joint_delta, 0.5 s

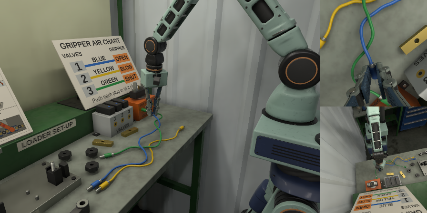R joints -7 34 -8 106 2 35 33, 532 -14 79, 8 -6 -99, 57 82 0, 13. Torso joints 430. Camera 29 751 443, 49 -80 -35, -85 -52 1

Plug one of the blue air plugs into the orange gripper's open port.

R675464613497467501112487
